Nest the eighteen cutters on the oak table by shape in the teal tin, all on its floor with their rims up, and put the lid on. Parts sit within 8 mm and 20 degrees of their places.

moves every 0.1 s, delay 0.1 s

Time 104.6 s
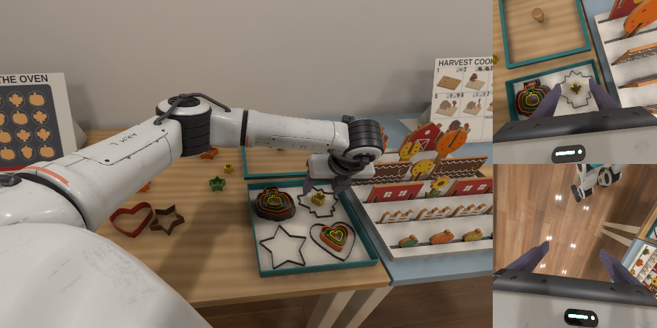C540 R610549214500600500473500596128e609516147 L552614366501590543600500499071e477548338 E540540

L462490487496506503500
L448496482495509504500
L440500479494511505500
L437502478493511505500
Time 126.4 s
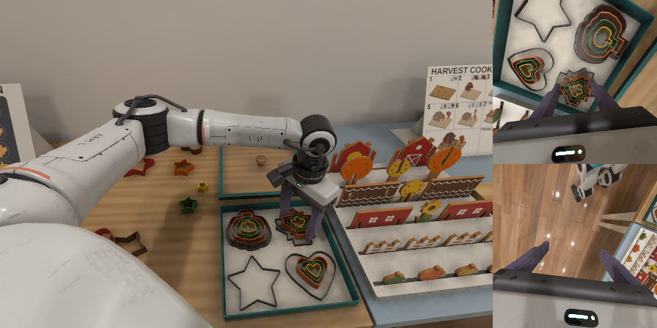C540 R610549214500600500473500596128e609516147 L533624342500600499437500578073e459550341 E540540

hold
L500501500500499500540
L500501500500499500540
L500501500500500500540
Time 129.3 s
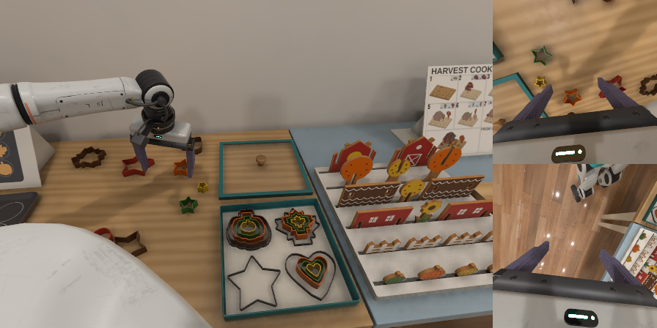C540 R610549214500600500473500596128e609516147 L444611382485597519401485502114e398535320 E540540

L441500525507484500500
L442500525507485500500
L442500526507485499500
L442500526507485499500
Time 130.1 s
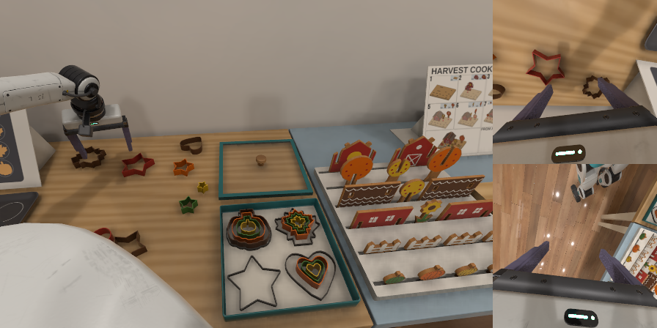C540 R610549214500600500473500596128e609516147 L391611404477593530411493455114e392532313 E540540

L455500521507488499500
L471500514505492500500
L485501507503497500500
L495506504501499500500
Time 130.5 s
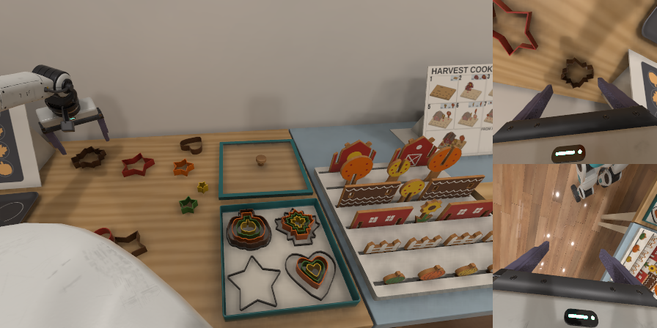C540 R610549214500600500473500596128e609516147 L372611413474591534420499439114e395534317 E540540

L499512502
L502512501
L501509500
hold
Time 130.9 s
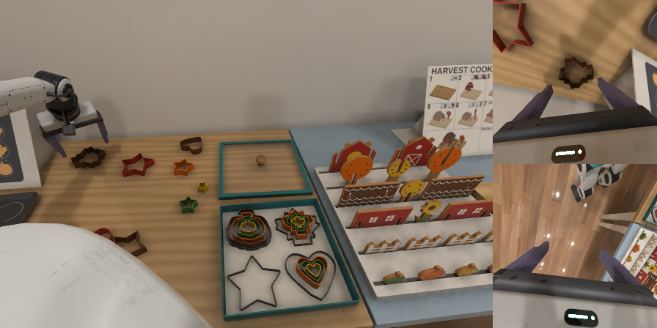C540 R610549214500600500473500596128e609516147 L370614414474590534421500439114e396535318 E540540

L500501500
hold
hold
L497504501
L494509502501500500500
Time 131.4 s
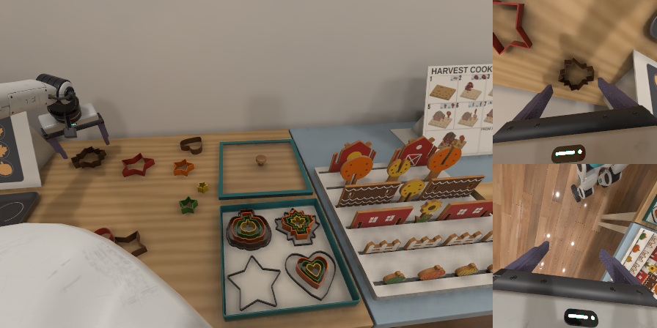C540 R610549214500600500473500596128e609516147 L370615414474590534421500439114e397536318 E540540

L496512502
L498513500
L499511500
L500509500
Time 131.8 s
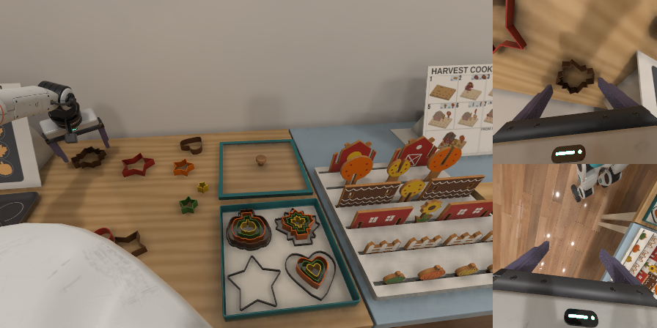C540 R610549214500600500473500596128e609516147 L369620414474590535421500439114e398537320 E540540

L500507500
L500504500
hold
hold
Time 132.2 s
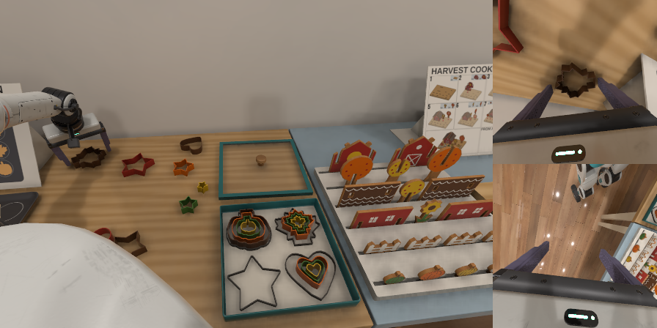C540 R610549214500600500473500596128e609516147 L369623414474590535421501439114e399538321 E540540

L500500500500500500478
hold
hold
hold
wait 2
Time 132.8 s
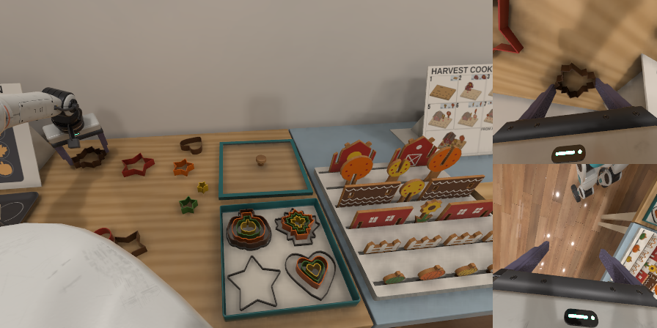C540 R610549214500600500473500596128e609516147 L369623414474590535421501439098e399538321 E540540

L500499500
L500495500500500500493
L500489500500500500504
L500479499
L503470498
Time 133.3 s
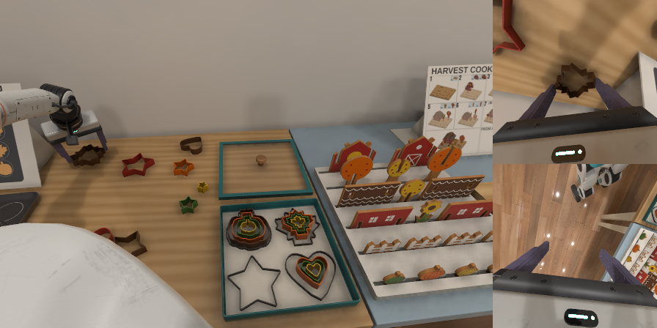C540 R610549214500600500473500596128e609516147 L369620414473590535421500439098e398537320 E540540

L514470494
L527476489
L541487483
L551496478
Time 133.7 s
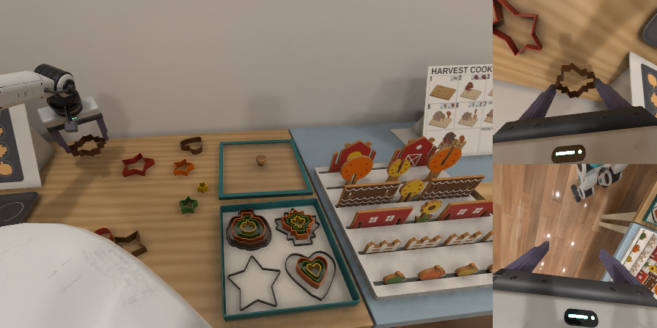C540 R610549214500600500473500596128e609516147 L377608411473590535421501439098e393532314 E540540

L556500476499500500500
L558501476
L559502475
L559501475
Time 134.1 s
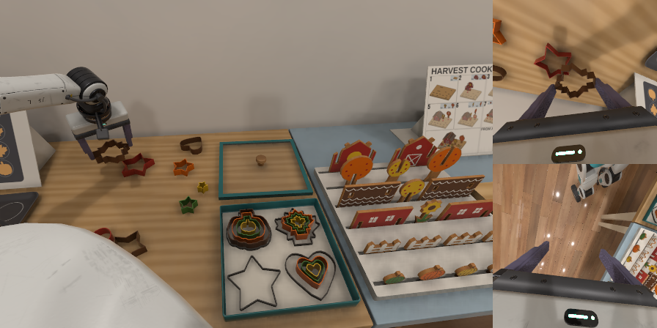C540 R610549214500600500473500596128e609516147 L402608400473589535421500439098e390529310 E540540

L558501476
L558502476
L559502475
L558501475
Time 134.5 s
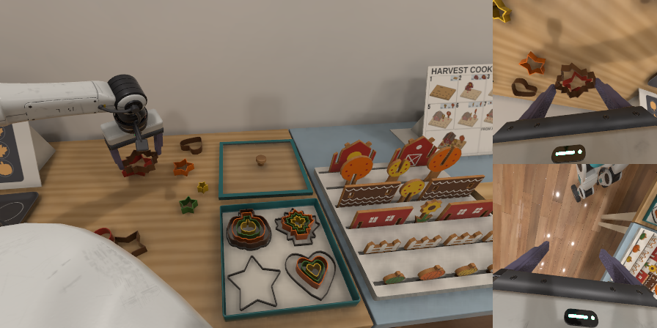C540 R610549214500600500473500596128e609516147 L428608389473590535421500439098e392531313 E540540

L557500476
L558501476
L558501476e531514527
L558500476e537513527
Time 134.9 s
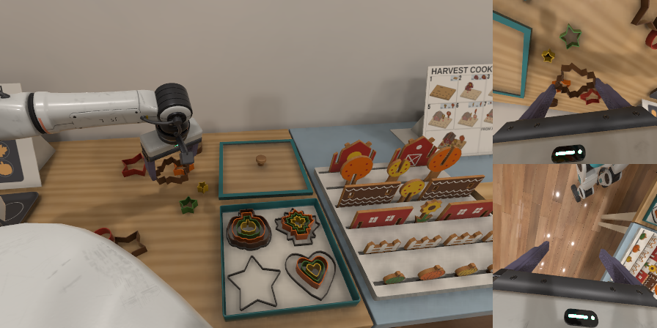C540 R610549214500600500473500596128e609516147 L453608378473590535421500439098e401538323 E540540

L558499476
L557501475
L557500476500499500500
L557500476500497499500
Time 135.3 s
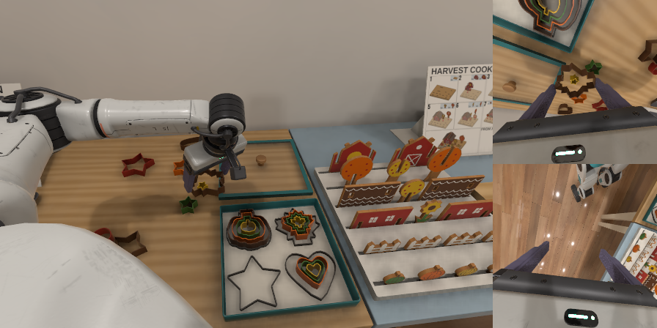C540 R610549214500600500473500596128e609516147 L479608367473590535421500438098e420545334 E540540

L558501475500490499500e563503516
L558501475499481499500e572487514
L558500476499473500500e577481507
L557500476500467500500e576479498
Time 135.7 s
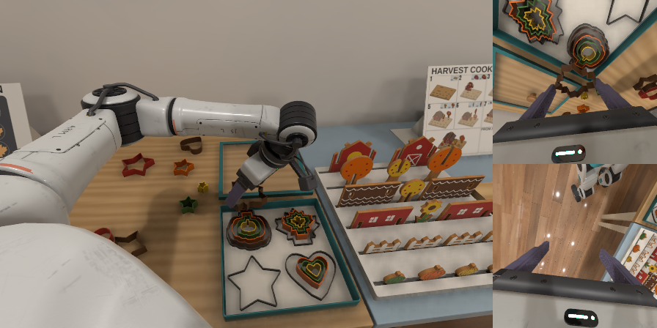C540 R610549214500600500473500596128e609516147 L504608357466590527436499423098e448546342 E540540

L556500476500465499500e571477490
L553500478500465498500e564478484
Re500500500 L542500483501467498500e550481482
L529502489501472499500e534490485
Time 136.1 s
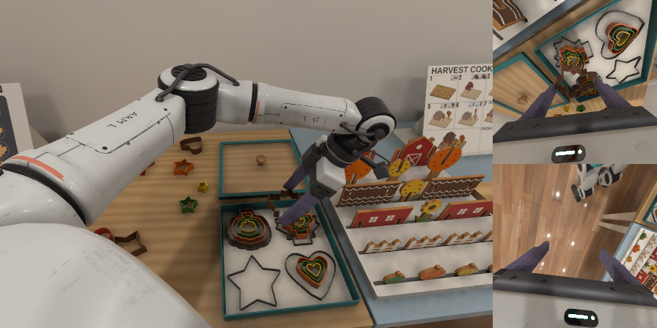C540 R610549214500600500473500596128e609516148 L528608346456590506485499401098e481536338 E540540

L515509495500481499500
L505516498500490499500
L500515500
L500510501
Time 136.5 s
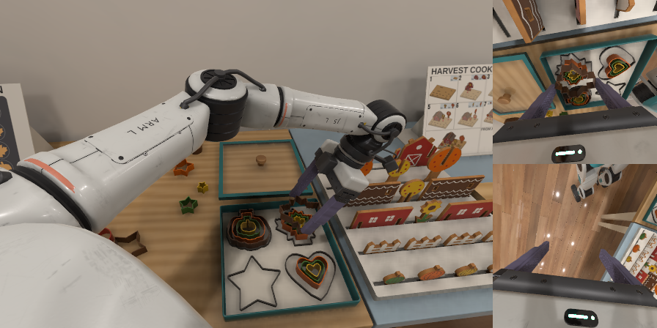C540 R610549214500600500473500596128e609516147 L534613344457590495510499401098e491536333 E540540

L500505500
hold
hold
L500500500500499500500
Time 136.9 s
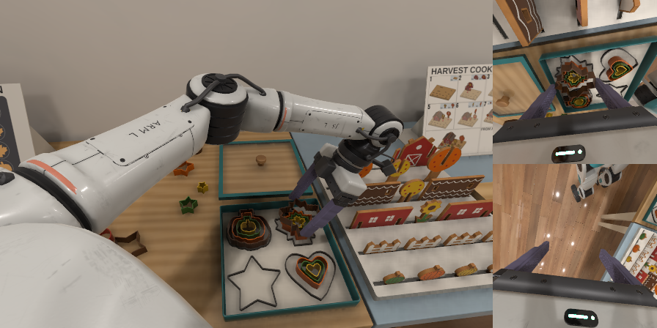C540 R610549214500600500473500596128e609516147 L534614344457590495510500401098e491538333 E540540

hold
L500500500
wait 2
L499501499
L498502499
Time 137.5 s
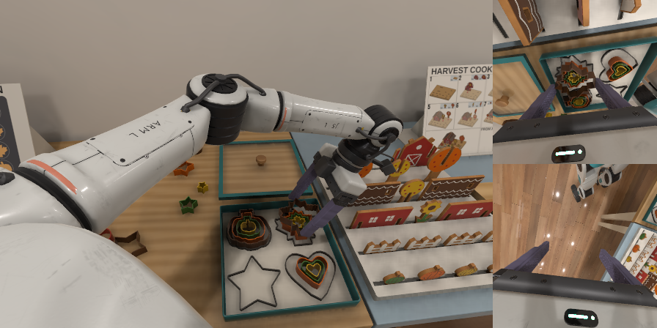C540 R610549214500600500473500596128e609516147 L534614344457590495511500401098e491538333 E540540

L499505500
L500507500
L500509500
L500511500
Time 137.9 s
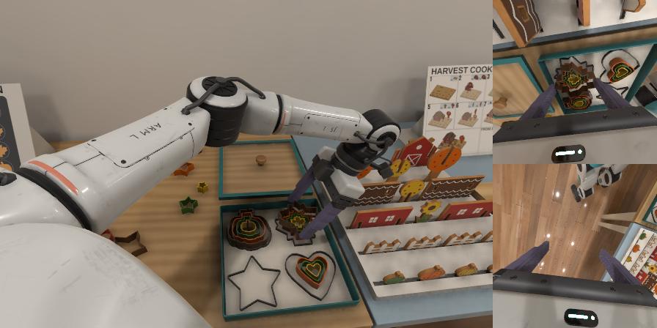C540 R610549214500600500473500596128e609516147 L533617344457590495511500401098e491539333 E540540

L500511500
L500510500
L500507500
L500505500
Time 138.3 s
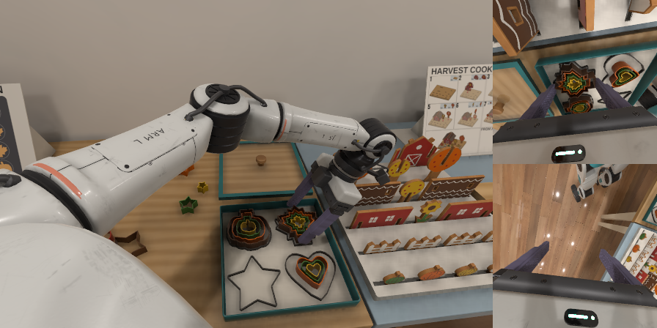C540 R610549214500600500473500596128e609516147 L533622344457590495511499401098e491541332 E540540

hold
hold
L500501500500500500510
L500501500500500500506
hold
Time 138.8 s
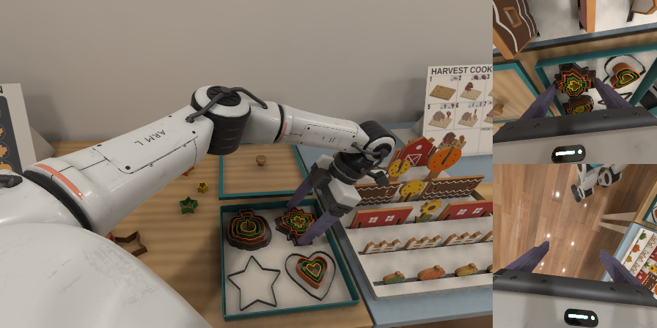C540 R610549214500600500473500596128e609516147 L533622344457590495511500401098e492542332 E540540

hold
hold
hold
L500499500
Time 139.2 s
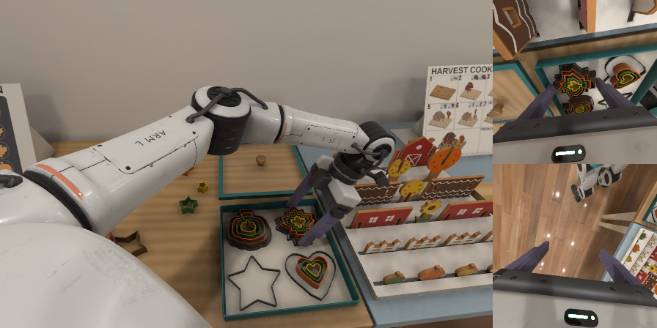C540 R610549214500600500473500596128e609516147 L533623344457590495511500401104e492542332 E540540

L500495500
L500490500
L499481501
L497473503500499499500
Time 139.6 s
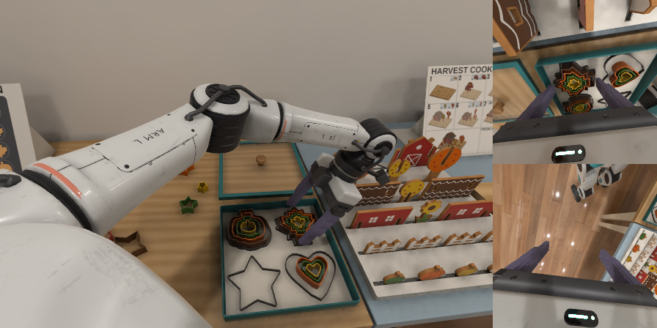C540 R610549214500600500473500596128e609516147 L533620344457590495511500401104e491541332 E540540

L491477510501494497500
L481486520501489494500
L469494533502483491500
L461498542503477488500
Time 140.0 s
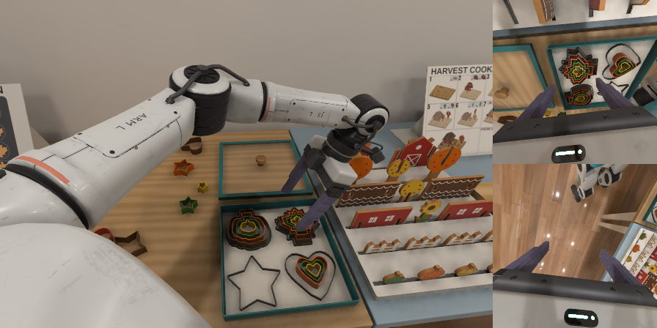C540 R610549214500600500473500596128e609516147 L529611349462592493519500402104e482535337 E540540

L458500545505475487500
L457500546506475488500
L457499546507475489500
L457500547509475490500
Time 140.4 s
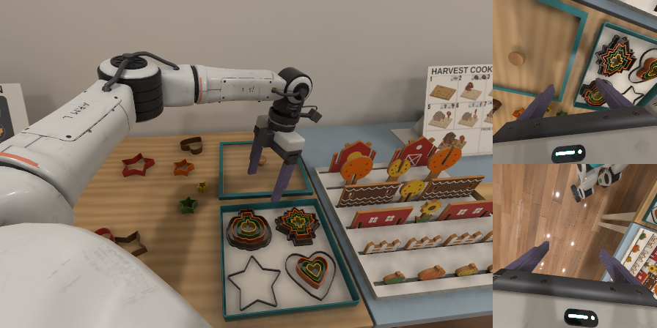C540 R610549214500600500473500596128e609516147 L511611368483598490554500416104e455534343 E540540

L457501547510475491500
L457500547511475491500e459499493
L456500547512475492500e463499491
L456500546513475494500e469499491
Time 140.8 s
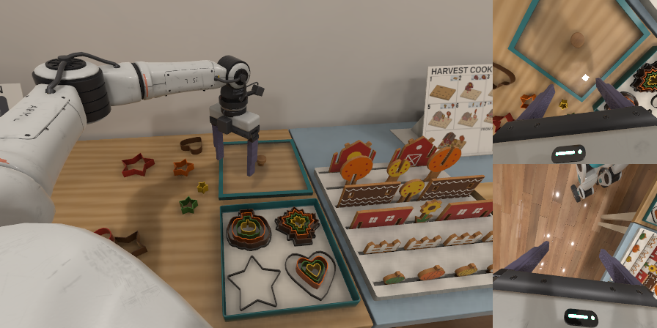C540 R610549214500600500473500596128e609516147 L492611389501600501582500442104e434534340 E540540

L457500547513475495500
L458500547513475496500
L457500546514475498500
L457500546515475499500
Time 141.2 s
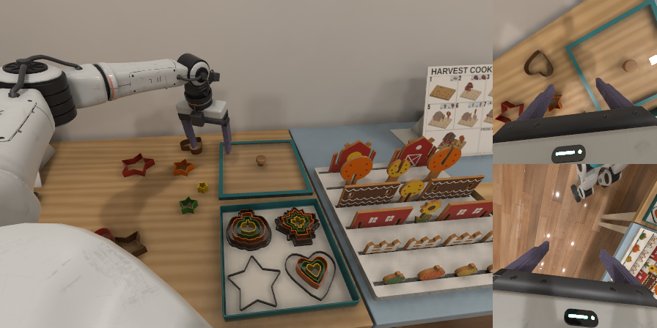C540 R610549214500600500473500596128e609516147 L472611410505598521598500478104e424535337 E540540

L461500543514477500500
L466500537511480501500
L479500524508487501500
L490501512505493501500
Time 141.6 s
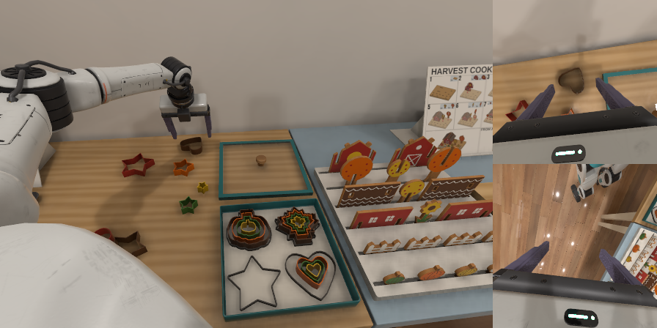C540 R610549214500600500473500596128e609516147 L455611428495592539599500513104e423536337 E540540

L496506505
L500512501
L501512500
L501509500
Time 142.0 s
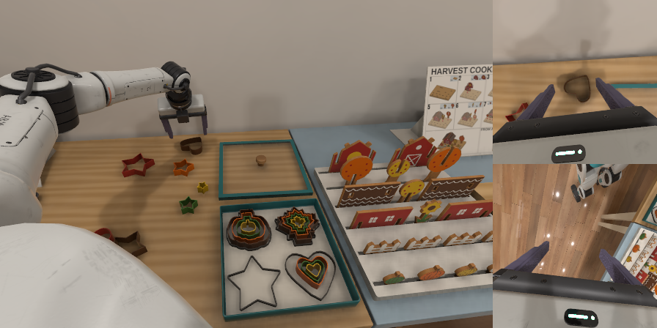C540 R610549214500600500473500596128e609516147 L452614432491590543598500520104e424538337 E540540

hold
hold
hold
hold
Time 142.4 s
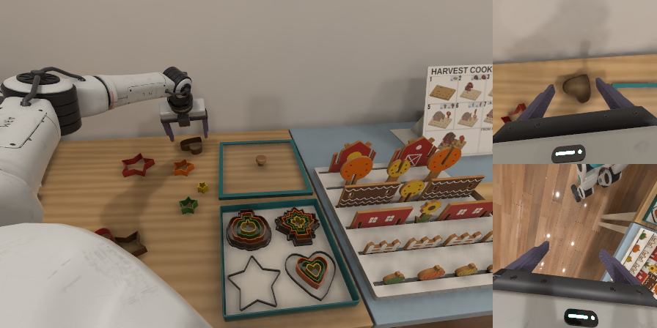C540 R610549214500600500473500596128e609516147 L452616432491590543598500520104e425539337 E540540

L500504503500501500487
L501508505
L501511503
L500513501
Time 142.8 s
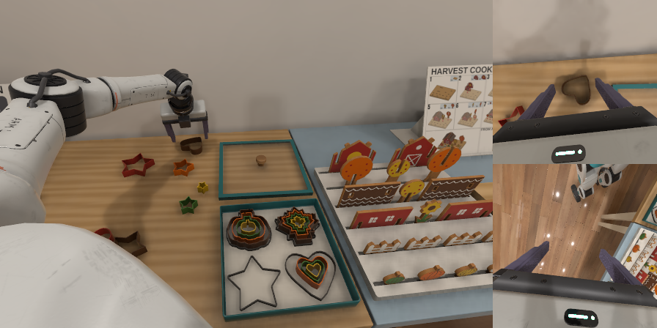C540 R610549214500600500473500596128e609516147 L452618433492590543598500519092e427539338 E540540

L500512500
L500510500
L500506500
L500503500
